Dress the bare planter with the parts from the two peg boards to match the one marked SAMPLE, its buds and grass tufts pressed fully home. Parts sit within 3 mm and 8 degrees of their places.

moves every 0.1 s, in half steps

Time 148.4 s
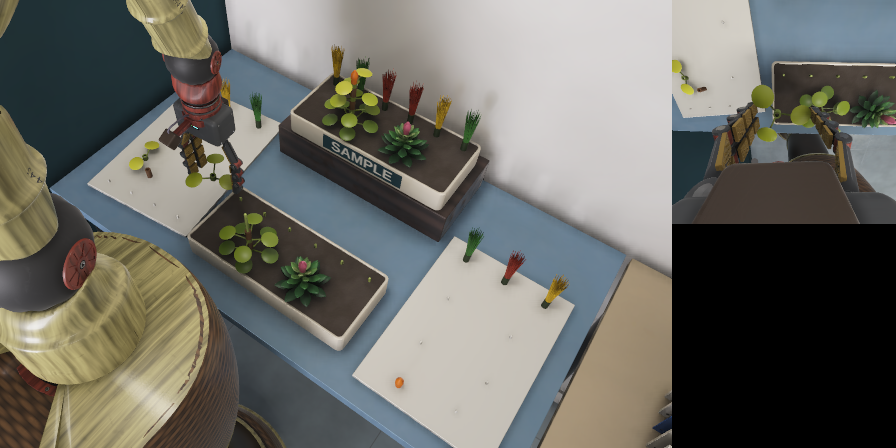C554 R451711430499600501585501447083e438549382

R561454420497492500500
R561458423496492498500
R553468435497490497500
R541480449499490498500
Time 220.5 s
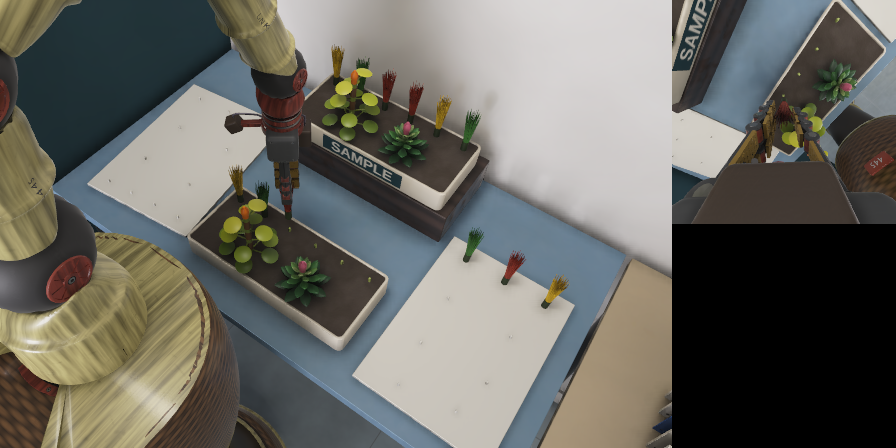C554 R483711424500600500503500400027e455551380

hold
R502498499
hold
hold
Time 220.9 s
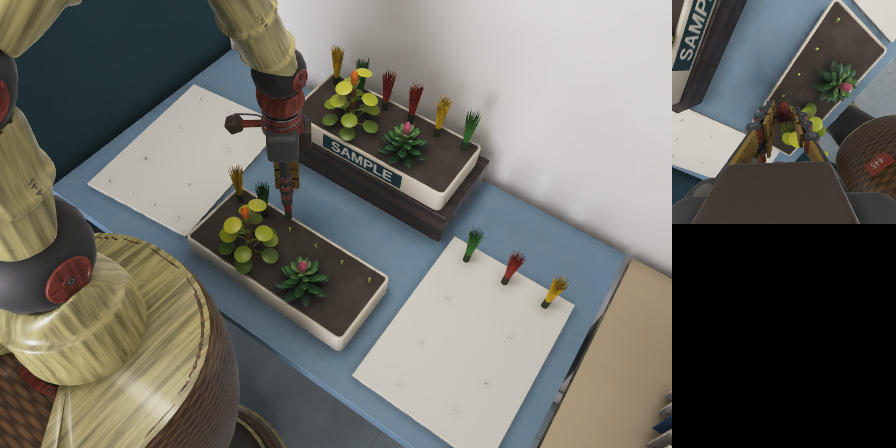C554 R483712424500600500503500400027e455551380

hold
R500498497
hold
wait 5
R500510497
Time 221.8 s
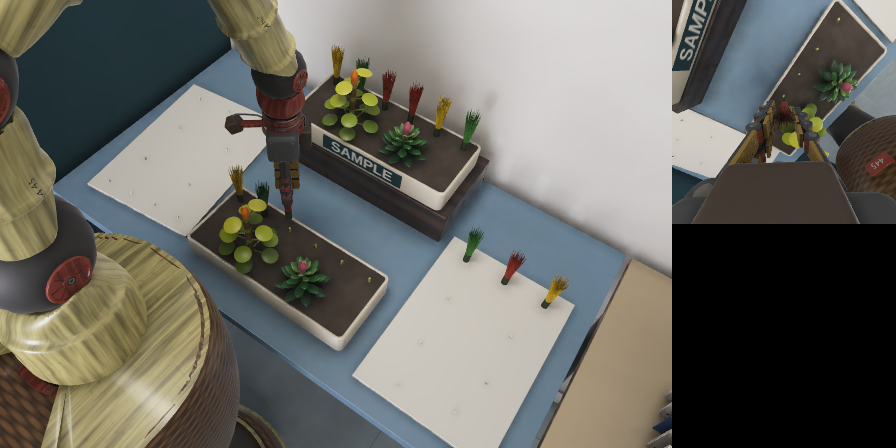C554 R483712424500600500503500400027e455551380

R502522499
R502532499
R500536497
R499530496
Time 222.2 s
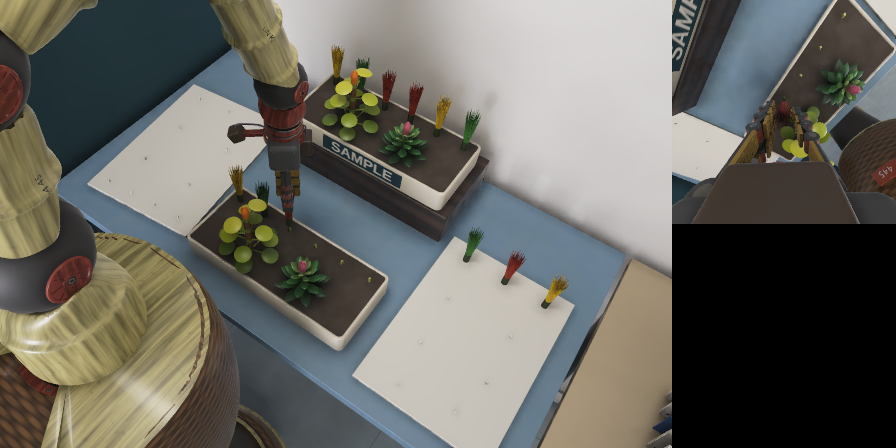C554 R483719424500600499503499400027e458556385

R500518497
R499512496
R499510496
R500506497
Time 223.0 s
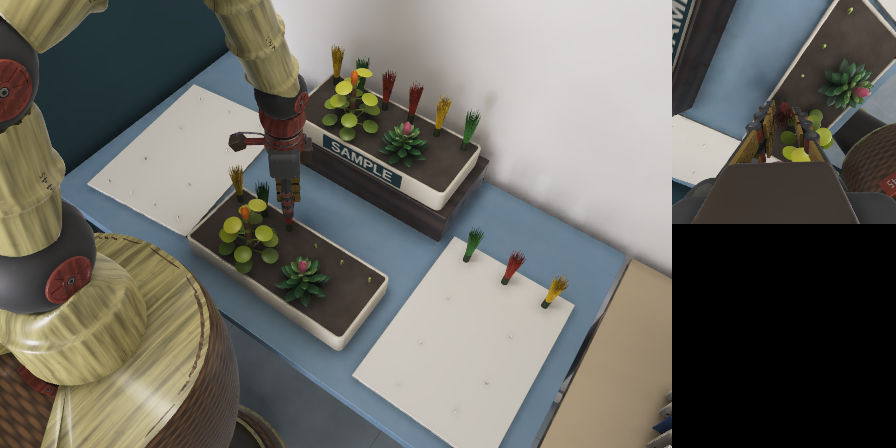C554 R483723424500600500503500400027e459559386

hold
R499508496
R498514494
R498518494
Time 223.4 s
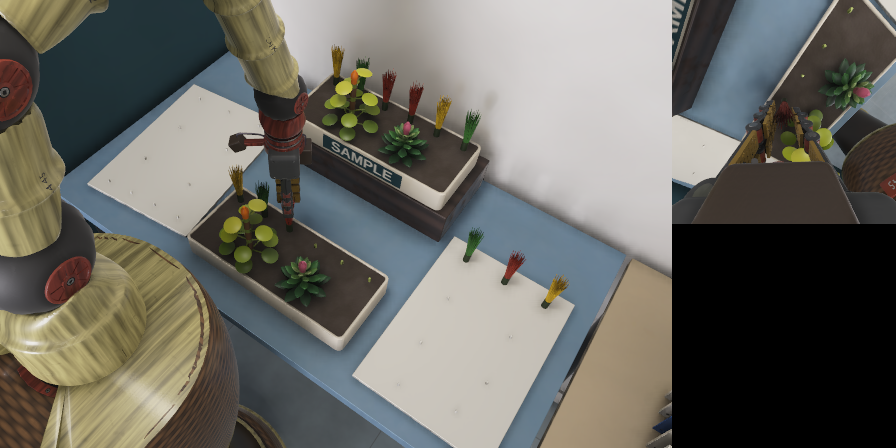C554 R483723424501600500503500400027e459559387

R498522494
hold
R498514494
hold
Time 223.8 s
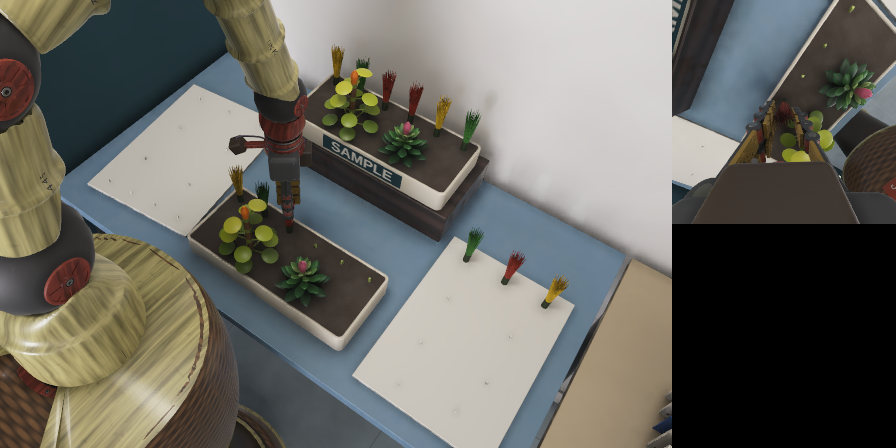C554 R483724424501600500503500400027e460560388

hold
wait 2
R499504496
R500496497
R500494497
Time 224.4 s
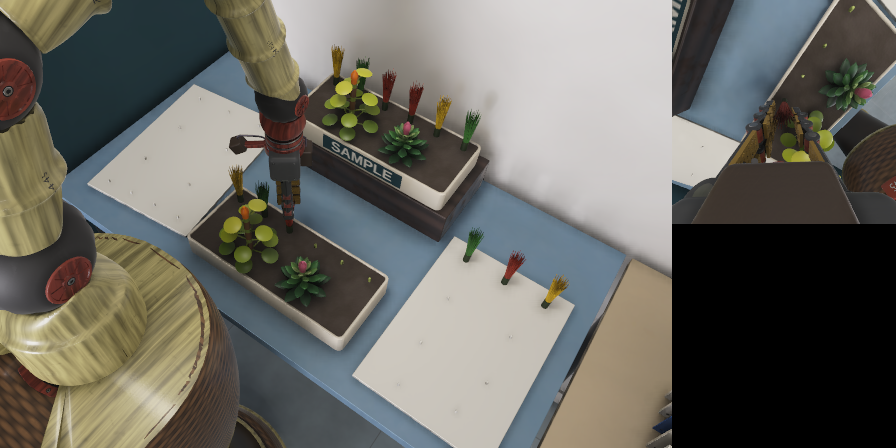C554 R483724424500600500503500400027e460560387

hold
hold
hold
hold
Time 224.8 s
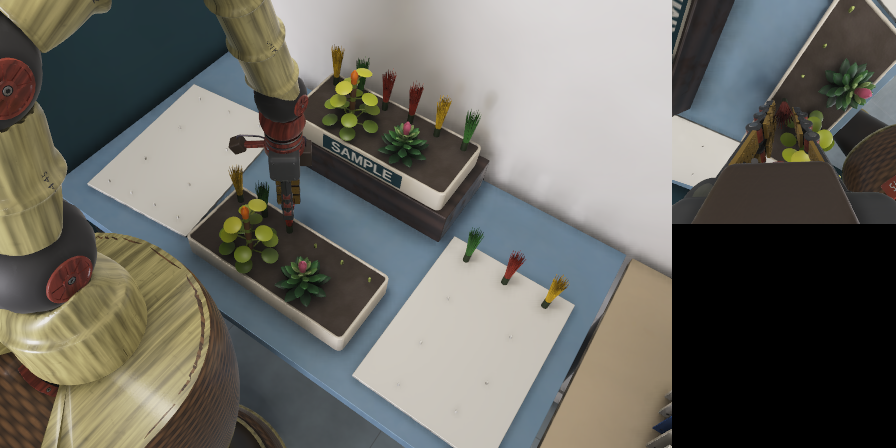C554 R483724424501600500503500400027e459560387

hold
hold
R500494497500500500519
hold
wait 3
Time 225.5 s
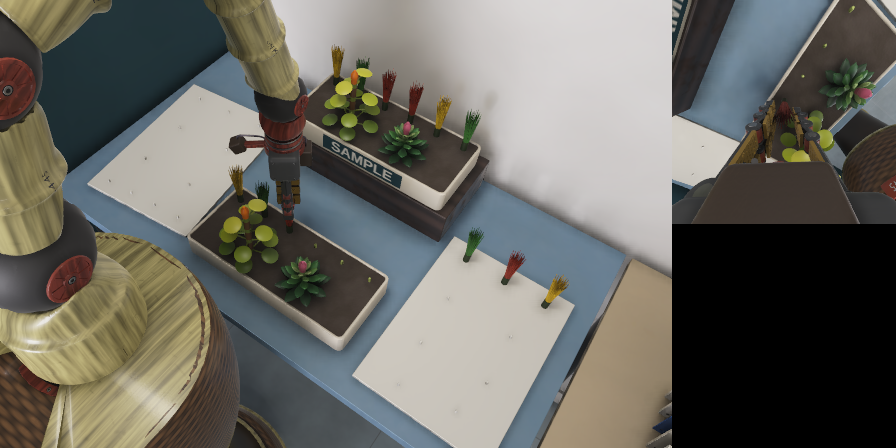C554 R483724424501600500503500400029e459559387

hold
hold
hold
hold
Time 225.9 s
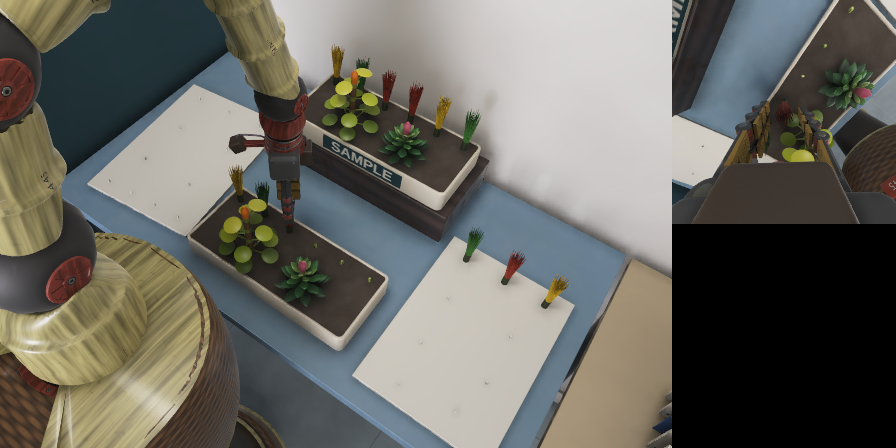C554 R483724424501600500503500400046e459559387

hold
R500486497
R502468496
R512442496
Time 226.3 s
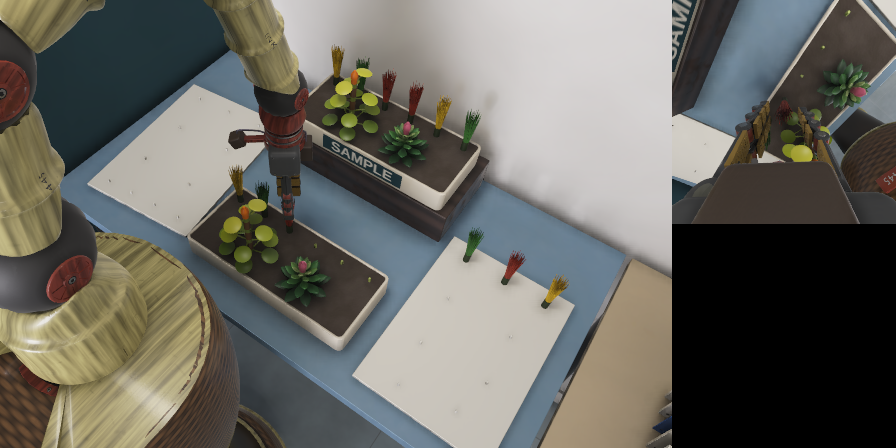C554 R484719424501600500503500400046e458557385

R527426492
R556430486500490500500
R583446479498478501500
R601468478498476501500
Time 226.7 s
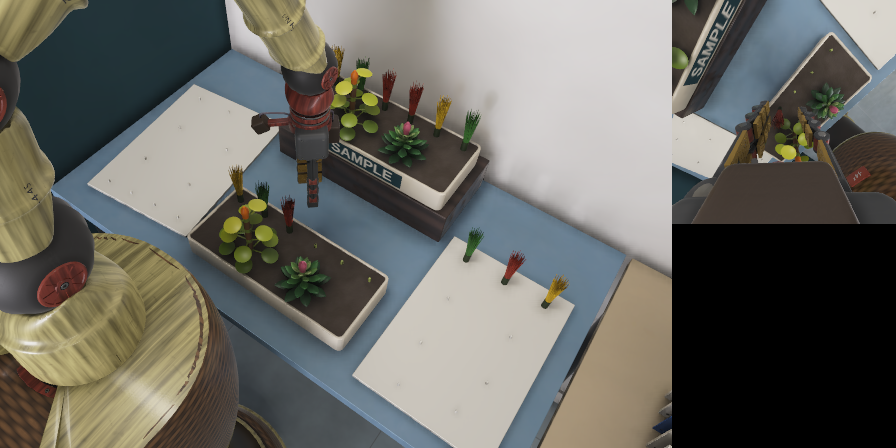C554 R497706421500600501513501401046e459550377

R608488478498478501500
R606504476497478500500
R606510476499480498500
R605514475500480497500
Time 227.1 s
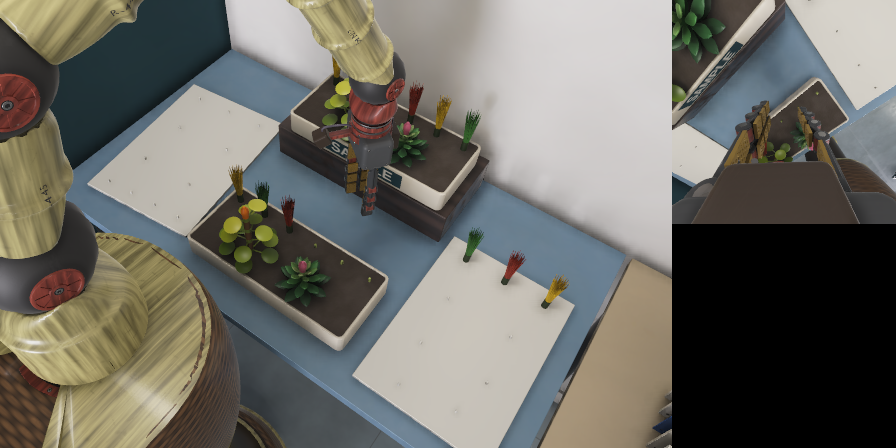C554 R521708417499600500528501404046e472554376

R604516473500480497500
R605516475499480498500
R605516477499478498500
R605518477500478497500
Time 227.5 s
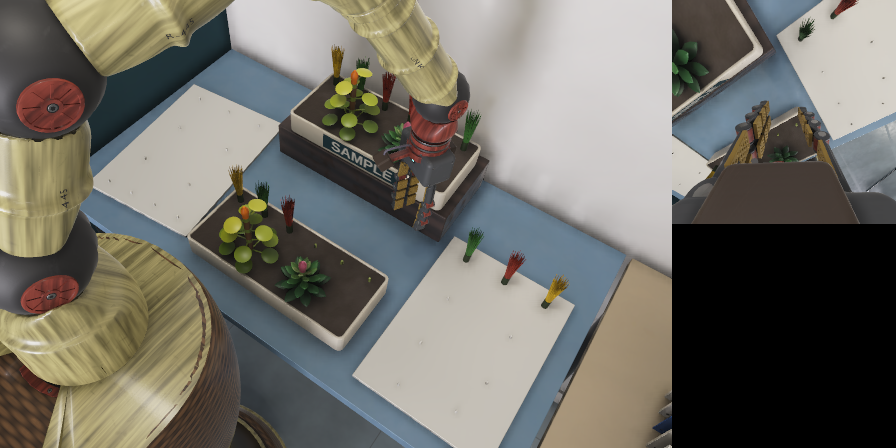C554 R544712412499600500543501410046e486562374

R605518477500480497500
R602518477500482497500
R602516477500482497500
R602518477500484497500
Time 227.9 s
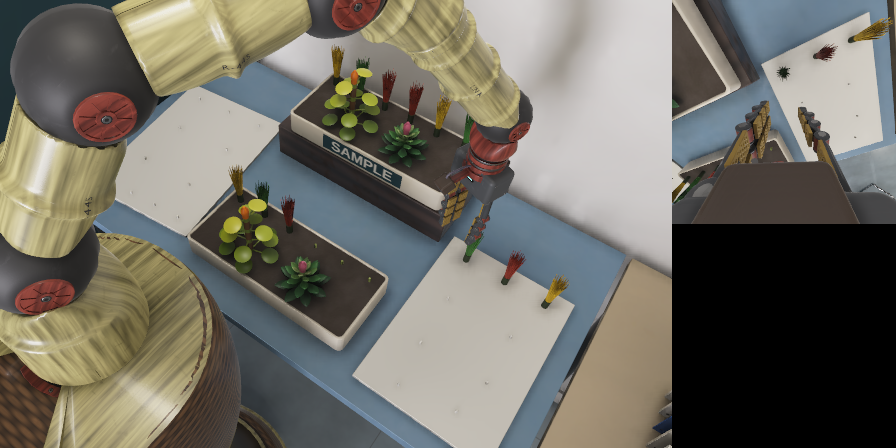C554 R567716408499600500556501417046e499572373

R603518479500486497500
R601520478499484498500
R596522479500482497500
R579522483500480497500
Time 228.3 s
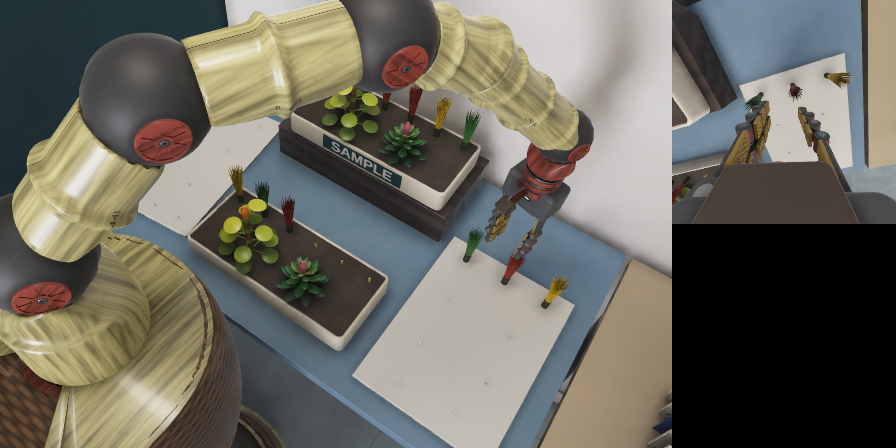C554 R589722404498600500566501425046e512586370

R560520488500480497500
R533514494499486496500
R510510497500492497500
hold
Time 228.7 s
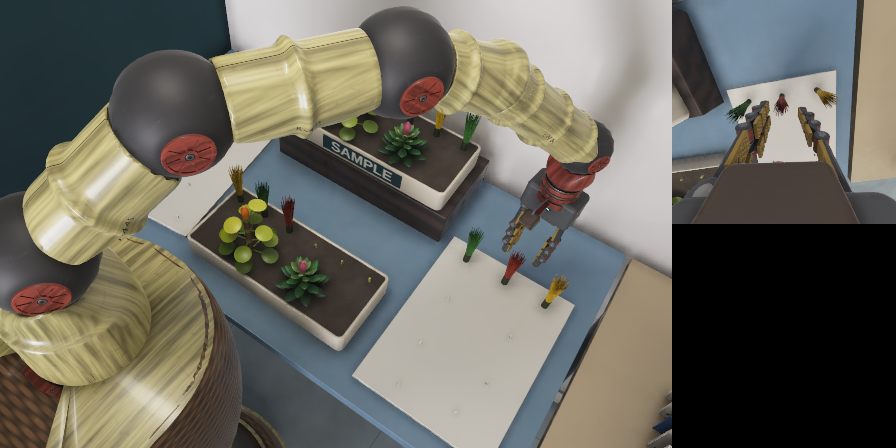C554 R596725402499600500573501431046e517594370

R497498500
hold
hold
hold
R494496499
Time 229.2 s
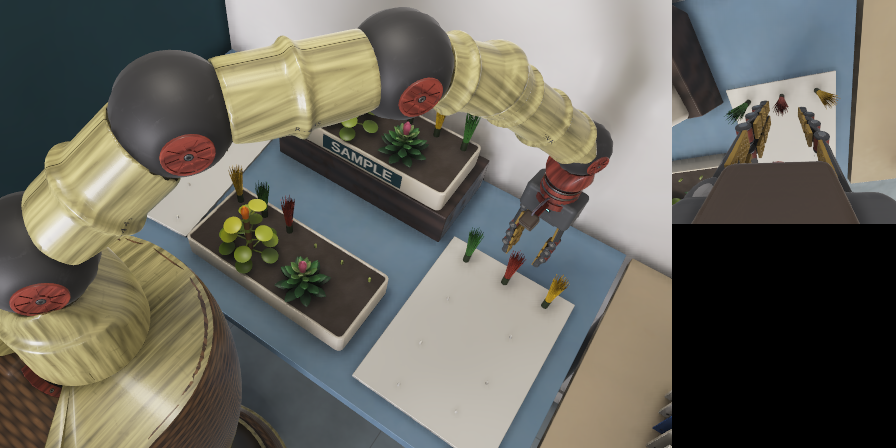C554 R596726402499600500572501431046e517594370

R493496501
R493494501
R496494501
hold
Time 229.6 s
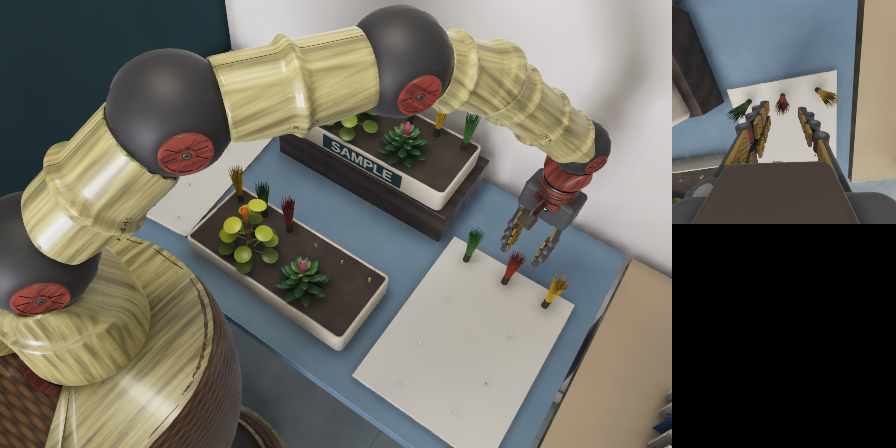C554 R595725403500600500572501431046e516594370

hold
R494508502
R491520505
R493536503
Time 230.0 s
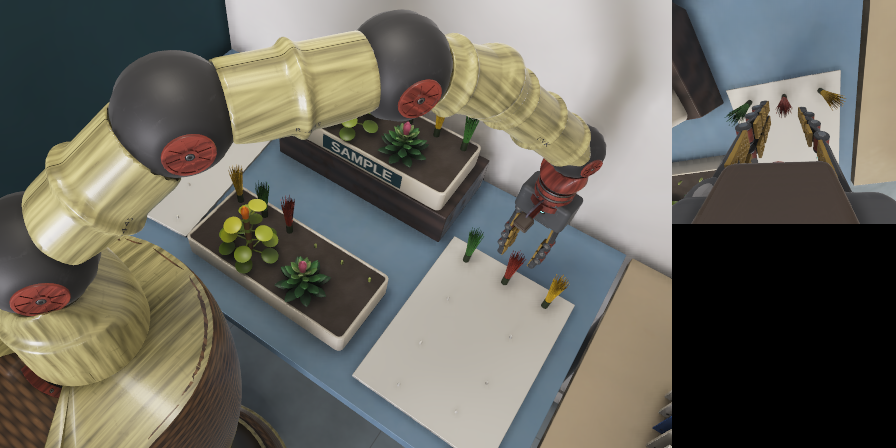C554 R595729403499600500572501431046e517595370

R497542503
R497534500
R497518500
hold
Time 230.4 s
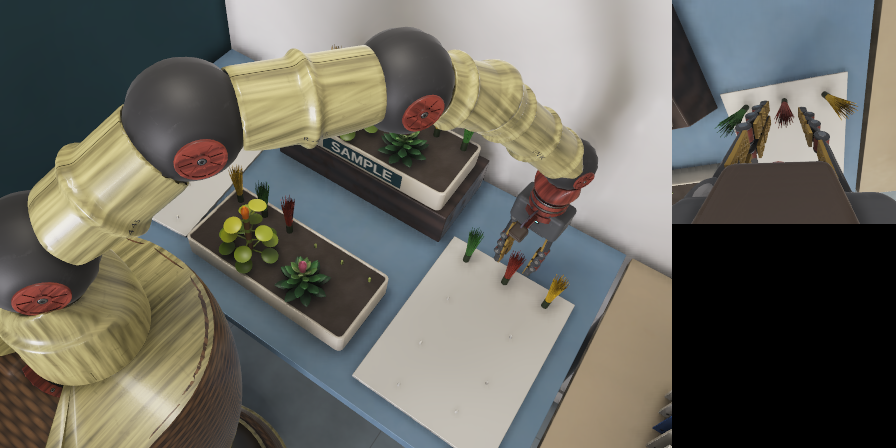C554 R595736404499600500572501431046e518601371

R494498499
hold
R497496500499500498460
R499496498499500498460
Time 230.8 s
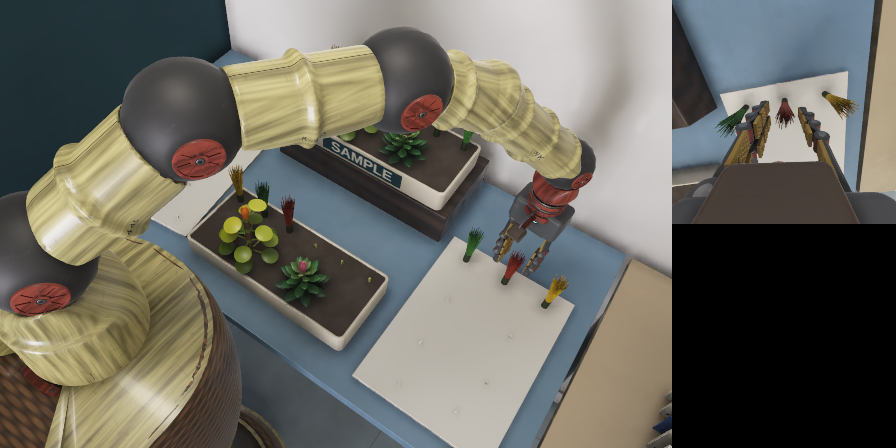C554 R594736404500600500572500431046e518601371

R497496500500500500460
hold
hold
hold
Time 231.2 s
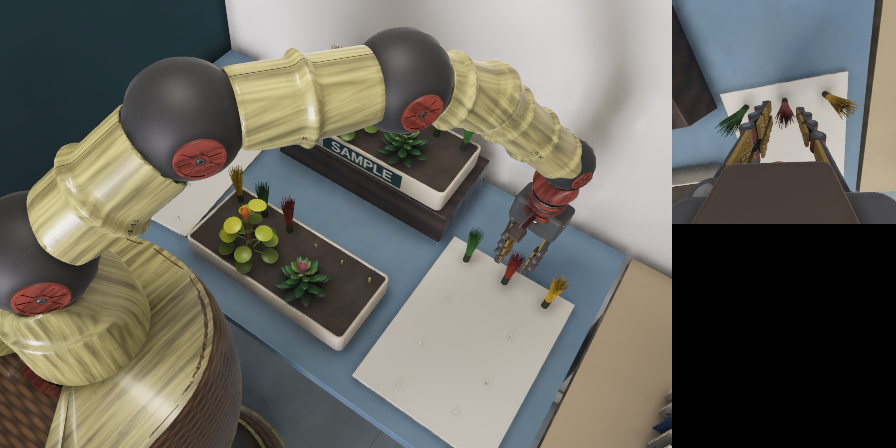C554 R595736404500600500572500431035e518601371

R499496498500500500460
Re494526499
Re492524499
hold
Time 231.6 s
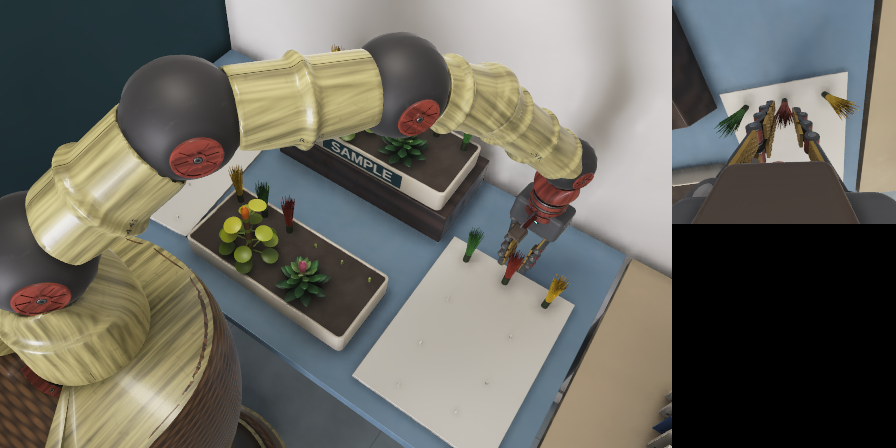C554 R595736404499600500572500431027e517602371

hold
hold
R494484499
R494470499
R497448500
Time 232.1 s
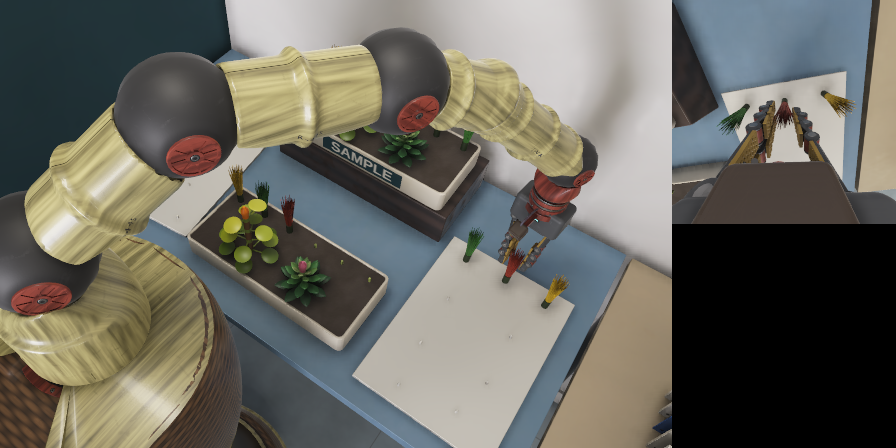C554 R595734404500600500572500431027e517600371

R492432499
R476416502500502500500
R453412505500506500500
R429420508500516500500
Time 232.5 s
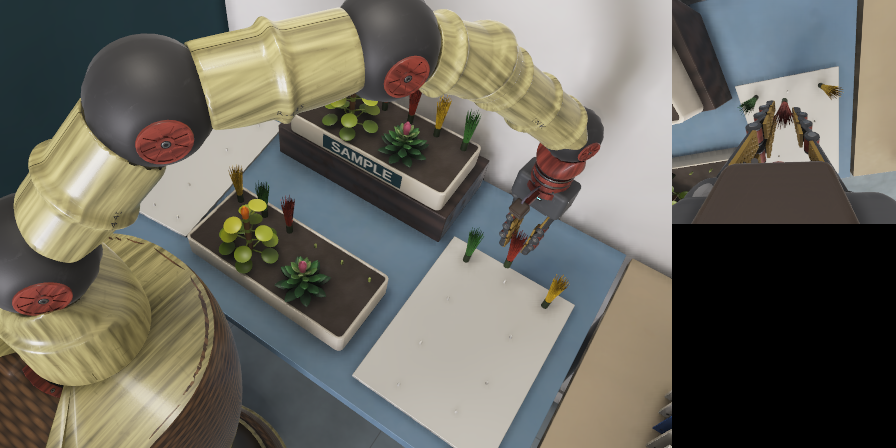C554 R590718404501600501571500430027e510586370

R411438510498526501500
R399458512500528503500
R398470513500526503500
R395480513500524503500
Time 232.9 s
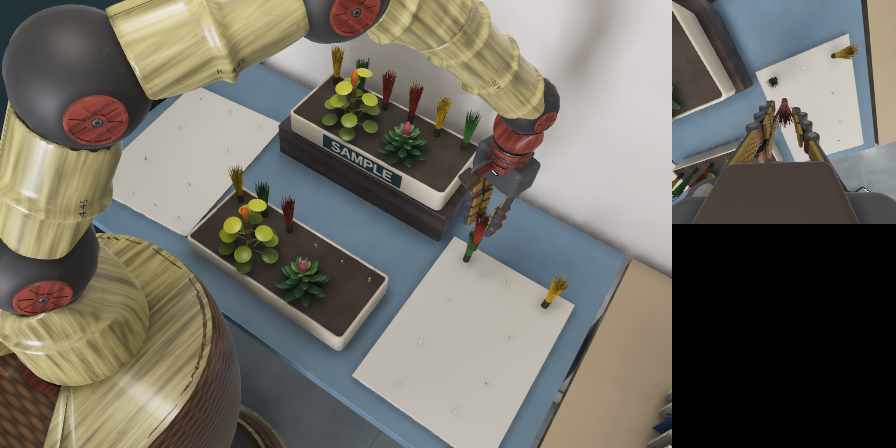C554 R569708406501600500556500417027e497570370

R392484512500522503500
R391490511500522503500
R392490512500522503500
R392490512501524502500
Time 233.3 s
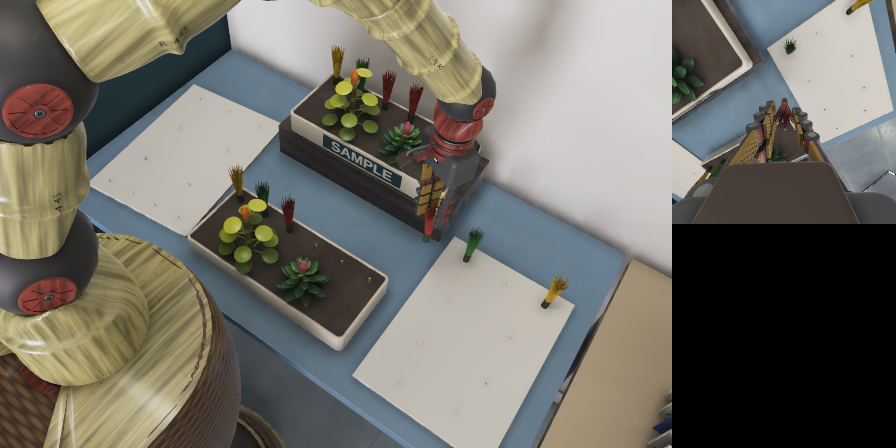C554 R547705409500600500541500409027e484560370

R392490512501524502500
R392492512501520502500
R392494512500518503500
R392496512500518503500
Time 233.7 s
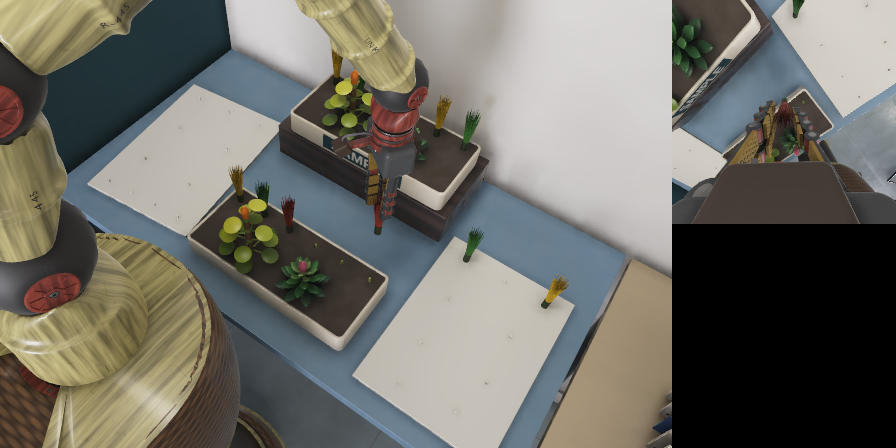C554 R523704411501600500526500404027e472553370

R395500513500520503500
R399508512501524502500
R409516508501526502500
R434522507501522502500
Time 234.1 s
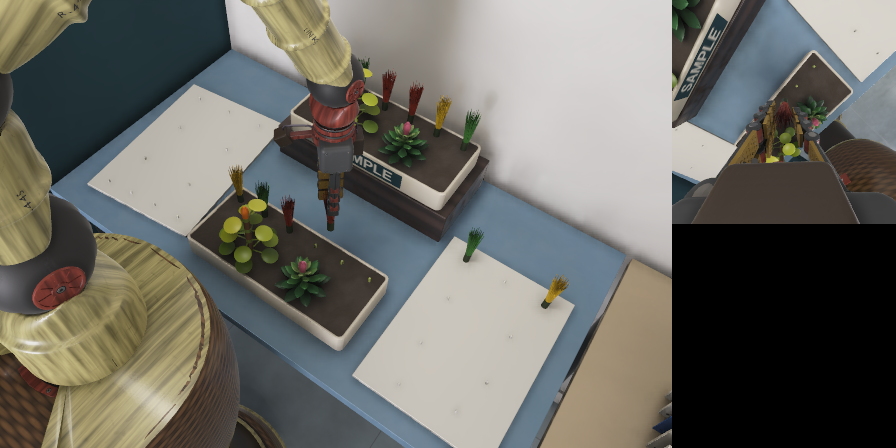C554 R502706414501600500509500400027e461550372

R460526504501514502500
R483522501
R496514498
R499506496
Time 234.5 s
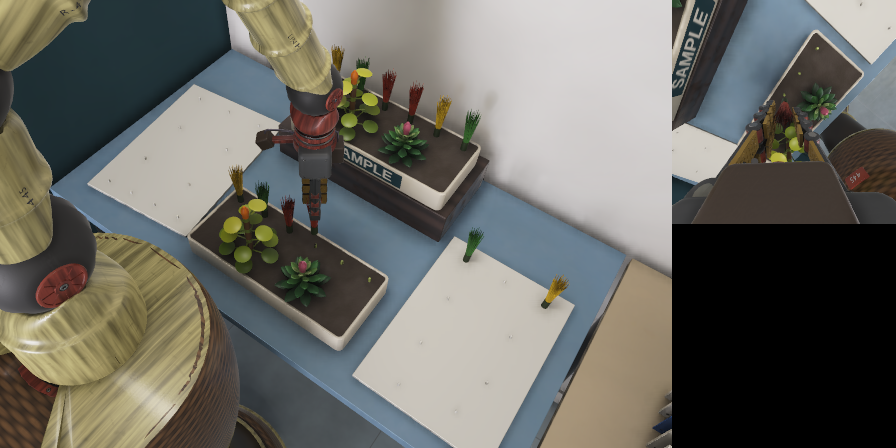C554 R496711415500600500503500400027e461552374

hold
Re497512500
hold
hold
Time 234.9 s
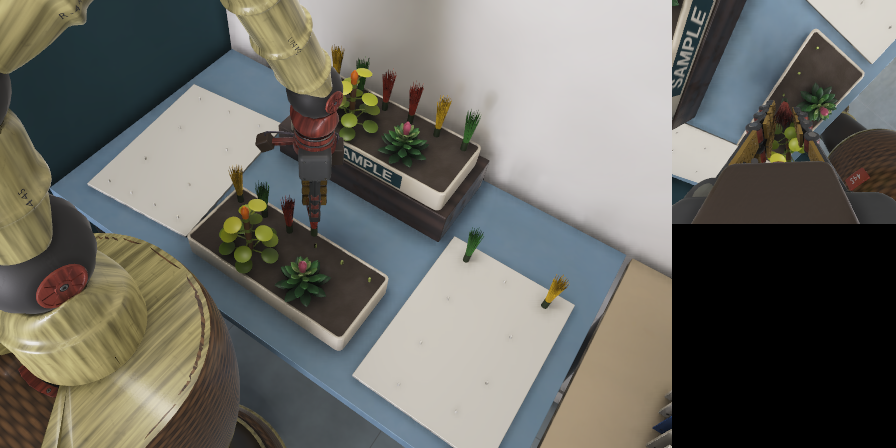C554 R496712414500600500503500400026e461552374

hold
hold
R502498496
R502498496
R502498496
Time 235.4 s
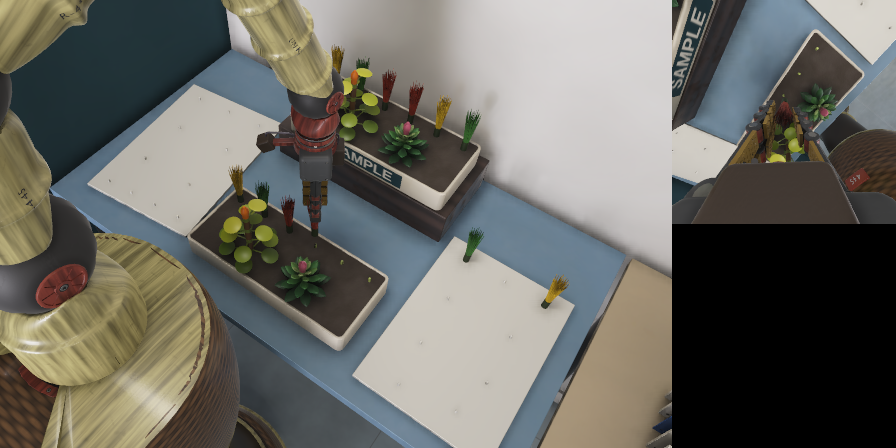C554 R496712414500600500503500400026e461552374

hold
hold
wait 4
R500510500
R500522500
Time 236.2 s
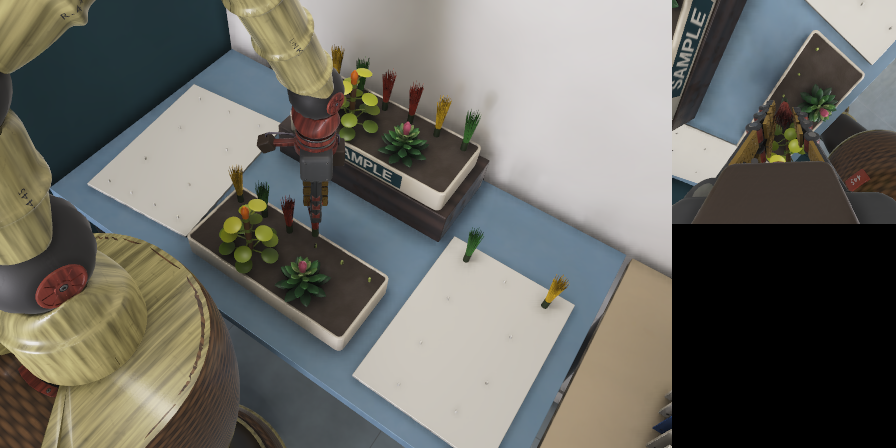C554 R497713414500600500503500400026e461553374

R500534500
R501536502503500500500
R499530498
R500518497
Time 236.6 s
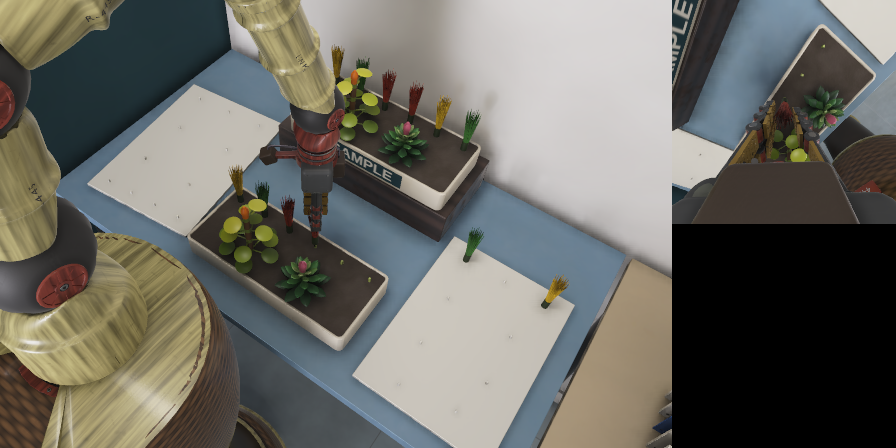C554 R497721415499600501503501400026e465558378

R499512496
R500510497
hold
R499502498
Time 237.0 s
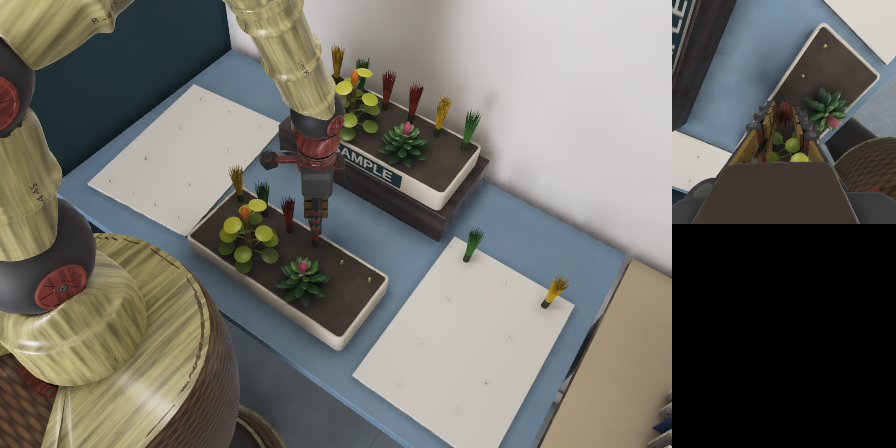C554 R497723415500600501503501400026e466560379

hold
hold
hold
hold
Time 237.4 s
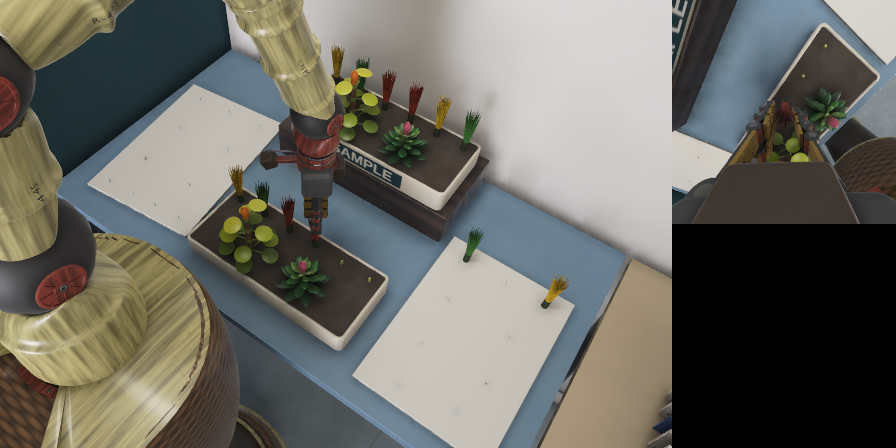C554 R497723415500600501503501400026e466560379

R499508496
R497514497
R496518495
R496520495
